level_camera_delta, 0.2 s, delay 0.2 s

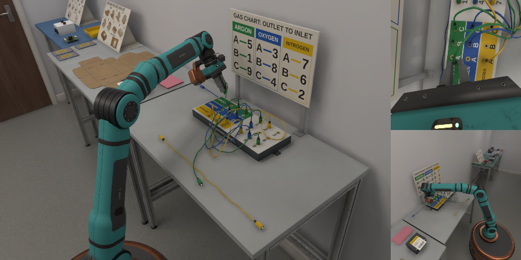R 68 706 1317, 38 88 -28, -60 0 -80, 13. Base. Camera 1717, -5 57 82, 100 8 0

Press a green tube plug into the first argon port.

R509551499493497490487 B500500500
